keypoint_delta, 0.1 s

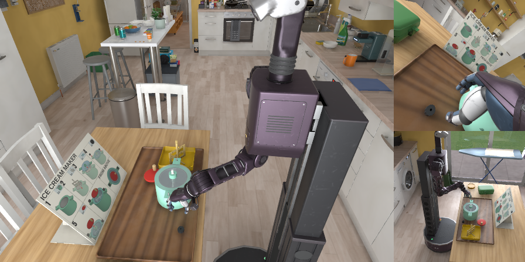R -88 824 664, -1 100 3, -95 -1 32, 47, tips 13 9 104, 20 69 105, 6 69 105, -8 34 55, -17 33 50. Base. Camera 956, -1 56 83, 100 2 0

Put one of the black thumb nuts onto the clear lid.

R502543491495499493506501497t500500500i500500500m500500500r500499499l500500500 B500500500
